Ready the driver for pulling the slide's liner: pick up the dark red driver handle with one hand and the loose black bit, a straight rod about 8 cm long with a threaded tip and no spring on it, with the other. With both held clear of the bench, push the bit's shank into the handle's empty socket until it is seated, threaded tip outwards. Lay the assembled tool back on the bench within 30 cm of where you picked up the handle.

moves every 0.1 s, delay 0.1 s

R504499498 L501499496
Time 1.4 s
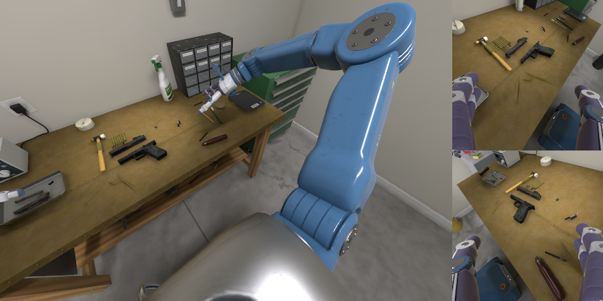C551 R478593388420559490501517598126t500425646i512574647m488574647e571526327 L359593294529561574595487473126t500575645i512426647m488426647e395526191

hold
hold
hold
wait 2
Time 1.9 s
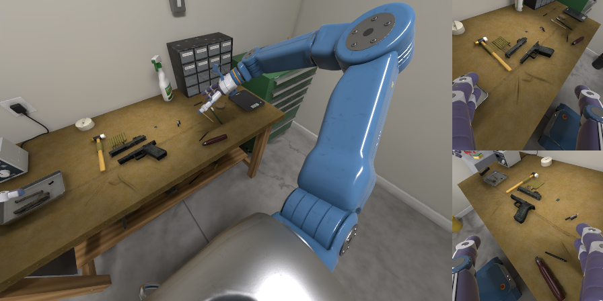C551 R479593388420559490501518598126t500425646i512574647m488574647e571526327 L358593294529561574596486474126t500575645i512426647m488426647e395526191

L501499496
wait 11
Rt500501500i500499500m500499500 Lt500499500i500501500m500501500
R503501498501500498500t500512500i500488500m500488500 Lt500488500i500512500m500512500
R503505499504498497500
R501510500507495495500t500511499i500489499m500489499 Lt500489500i500511500m500511500
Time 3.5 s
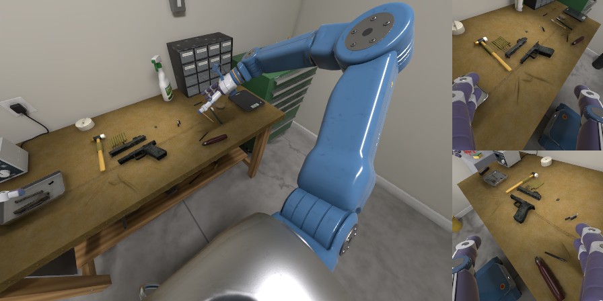C551 R479593388421561491501517599119t500431646i512567647m488567647e570526328 L358593294529561574596486474119t500569646i512432647m488432647e395526191

R500514501510492494500t500507499i500490499m500490499 Lt500492499i500510499m500510499
R499517501512490492500t500506500i500489500m500489500 Lt500494500i500511500m500511500
R499519502514489491500t500506500i500488500m500488500 Lt500494500i500511500m500511500
R498520502513488491500t500506500i500488499m500488499 Lt500494500i500512500m500512500
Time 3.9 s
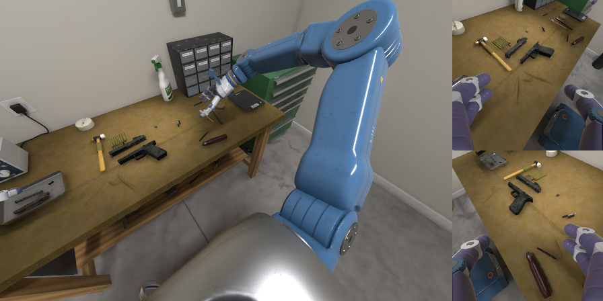C551 R478600389428569491489502599096t500441646i512554647m488554647e562525329 L358593294529561574596486474096t500558646i512446647m488446647e395526191

R498521502513488491500t500507500i500488495m500488495 Lt500493500i500512496m500512496
R498521502513488491500t500508500i500488490m500488490 Lt500492500i500512492m500512492
R498520502513487491500t500509500i500486485m500486485 Lt500492500i500513485m500513485
R498520502512486490500t500509497i500489488m500489488 Lt500491497i500511487m500511487
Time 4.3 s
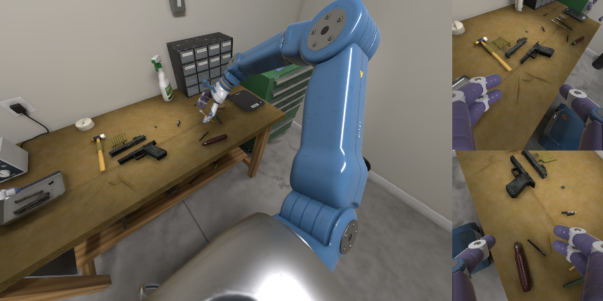C551 R476609391439579493471486595072t500450646i512538640m488538640e552525331 L358593294529561574596486474073t500551646i512461642m488461642e395526191

R498520502511486490500t500509493i500489493m500489493 Lt500491494i500511492m500511492
R498521502510486490500t500509490i500490498m500490498 Lt500491491i500510497m500510497
R498521503510485491500t500513487i500495500m500495500 Lt500489487i500507499m500507499
R498520502509485491500t500511490i500495500m500495500 Lt500489489i500506499m500506499
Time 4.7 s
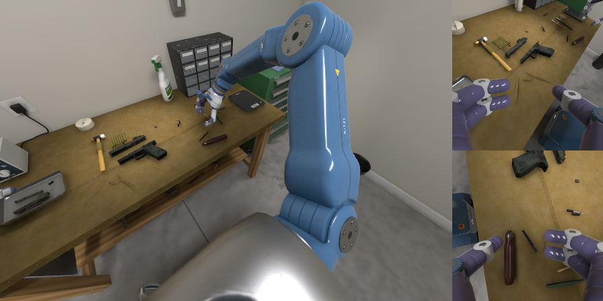C551 R474619393452588494449478583046t500462638i512525631m488525631e541527332 L358593294529561574596486474048t500539639i512474631m488474631e395526191

R498520502509485490500t500509494i500496500m500496500 Lt500491493i500505500m500505500
R498520502508485490500t500506498i500497500m500497500 Lt500493497i500504500m500504500
R497520502508484490500t500505499 Lt500494499
R497521502507484490500t500504500 Lt500495500
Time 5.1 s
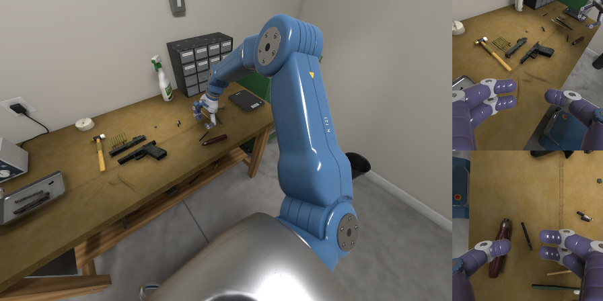C551 R472628394466594495428477566031t500473630i512521631m488521631e530531333 L358593294529561574596486474031t500528629i512479631m488479631e395526191

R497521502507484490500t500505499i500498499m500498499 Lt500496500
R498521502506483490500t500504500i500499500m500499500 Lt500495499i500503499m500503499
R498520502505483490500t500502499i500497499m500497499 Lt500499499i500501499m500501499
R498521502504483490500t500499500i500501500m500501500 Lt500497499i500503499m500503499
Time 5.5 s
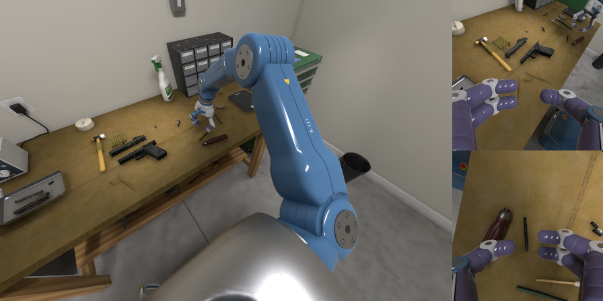C551 R471637396480598497412484544025t500478629i512520630m488520630e520537334 L358593294529561574596486474024t500522629i512481630m488481630e395526191

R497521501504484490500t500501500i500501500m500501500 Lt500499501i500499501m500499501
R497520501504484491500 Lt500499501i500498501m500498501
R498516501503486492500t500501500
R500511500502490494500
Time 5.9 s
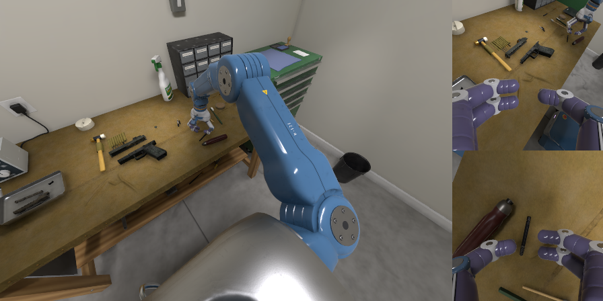C551 R469646397495600499402495522025t500478629i512520630m488520630e511546335 L358593294529561574596486474023t500521629i512481631m488481631e395526191

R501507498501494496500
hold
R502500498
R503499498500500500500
